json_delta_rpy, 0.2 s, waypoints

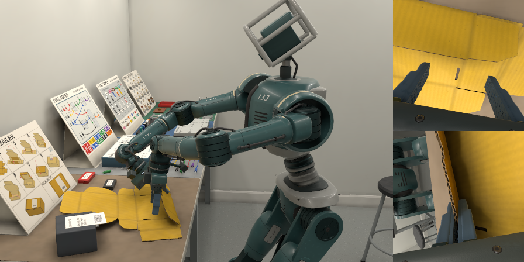R 434 -106 24, -69 29 -66, 69 2 -72, 3. L 483 66 52, 13 0 -99, 1 100 0, 80. Base. Camera 554 1407 656, -15 -96 -25, -99 16 0

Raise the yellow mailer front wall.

{"right": {"position": {"x": -6.1, "y": 0.0, "z": -5.3}, "rotation": {"roll": -0.8, "pitch": -5.0, "yaw": 0.0}, "grip": 0.04}, "base": {"forward": -0.1, "left": 0.1, "turn_left": 0.0}}
